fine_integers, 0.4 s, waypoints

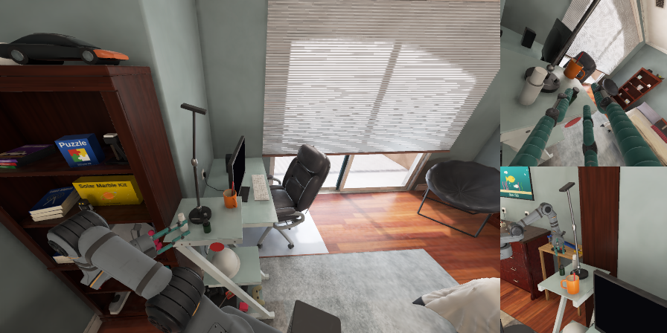R 454 -294 130, -31 -94 -14, -22 -8 97, 46. Base. Camera -26 85 753, 33 -80 -50, -93 -38 0
45411,-29402,12967,16608,-4286,-1041,4580,0,0,0

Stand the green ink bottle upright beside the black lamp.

done
